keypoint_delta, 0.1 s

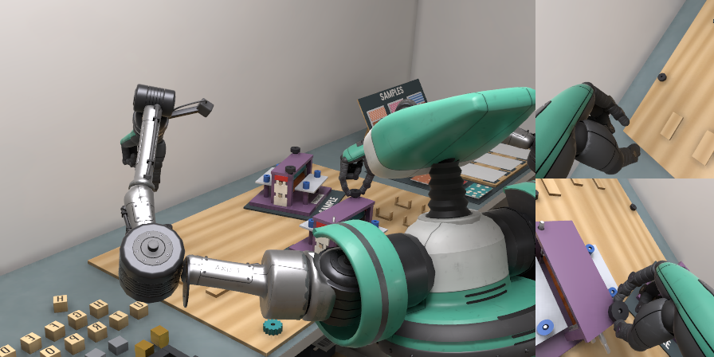R 225 616 1505, 1 100 0, -99 1 10, 7, tips 11 32 123, 26 63 125, 6 44 71, -10 40 63, -21 39 57. L -222 514 1281, 0 100 0, 39 0 -92, 15, tips 15 -26 124, 15 -68 126, 7 -44 74, -10 -40 66, -22 -39 60. Base. Camera 1566, 1 37 93, 100 -2 0

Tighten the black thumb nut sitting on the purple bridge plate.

R500499499488500490508500507t509527489i495473488m500500498r500500498l500500498 L500500500501500495498500503t500500500i500500500m500500500r500500500l501500499 B500500500
